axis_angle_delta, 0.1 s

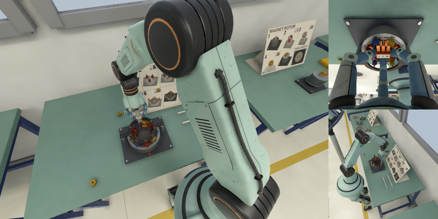R 395 193 126, -30 0 -95, -47 -87 15, 19, tips 0 -24 145, 21 12 145, -4 2 145. Base. Camera 36 187 698, 53 -18 -83, -32 -95 0

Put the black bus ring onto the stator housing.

position: 0.0 0.0 -0.4; rotation: 0.10 0.99 0.07 0.1; gripper: 0.4; thumb: 0.0 1.7 -0.8; index: -1.8 -1.5 -1.0; middle: 1.6 -0.9 -1.3
base: 0.0 0.0 0.0
